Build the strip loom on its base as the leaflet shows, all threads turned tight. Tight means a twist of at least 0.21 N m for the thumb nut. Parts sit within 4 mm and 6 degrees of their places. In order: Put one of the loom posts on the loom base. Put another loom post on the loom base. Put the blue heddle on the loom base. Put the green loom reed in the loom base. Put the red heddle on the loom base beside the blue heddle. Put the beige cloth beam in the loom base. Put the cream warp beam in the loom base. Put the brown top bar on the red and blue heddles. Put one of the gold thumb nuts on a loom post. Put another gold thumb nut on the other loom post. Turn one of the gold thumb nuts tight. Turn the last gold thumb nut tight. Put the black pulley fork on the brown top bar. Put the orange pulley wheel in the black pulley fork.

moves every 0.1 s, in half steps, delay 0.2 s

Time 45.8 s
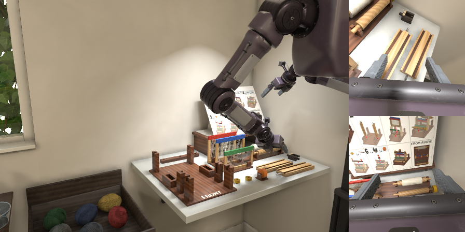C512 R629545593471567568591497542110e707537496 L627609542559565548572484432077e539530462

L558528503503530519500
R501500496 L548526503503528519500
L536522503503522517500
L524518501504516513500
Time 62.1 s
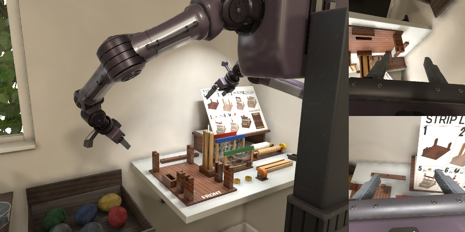C512 R552545579457567560579496561110e650537502 L446583501529568568425472560070e470498402

R522484484500500500470
R543472466
R569484456
R593506457e543500405
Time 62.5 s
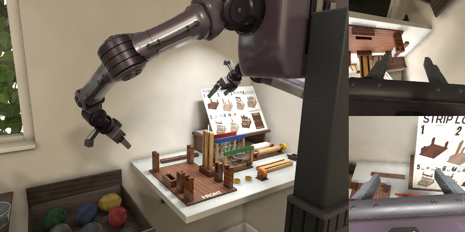C512 R556542576457567560579497561110e652538498 L446583501529568568425472560070e470498402

R601524468e542492394
R601536478499502502500
R598542486490506509500
R594548489477512514500
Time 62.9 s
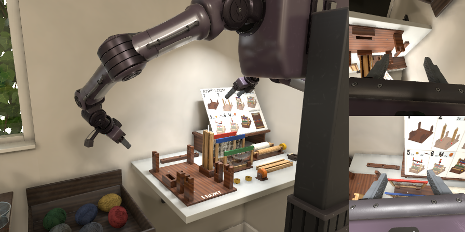C512 R577546568456567560579497561080e662535475 L446582500529568568425472560070e470498402

R592554490463520521500
R590558489452526525500
R586562487445532526500e548488540
R583562490441536527500e599464554
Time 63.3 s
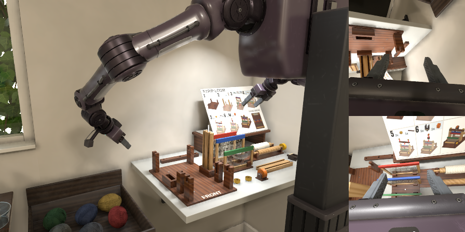C512 R597558565453574548585524547080e657536467 L446583501529568568425472560070e470498403

R578562492440538524500e607448559
R569564491439540519500e596440559
R561566489439542515500e583436564
R555570489439542511500e568436571
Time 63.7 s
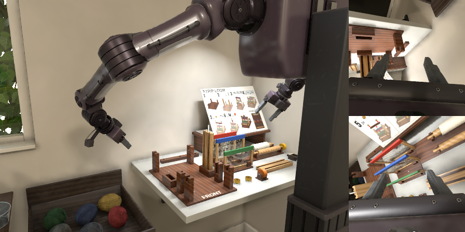C512 R616574563449583523585553497080e679525478 L446582501528568568425472560070e470498403

R550574489439542506500e550440576
R548578490437542503500e518466573
R540584489439544500500e492490573
R530592487441542494500e478500576
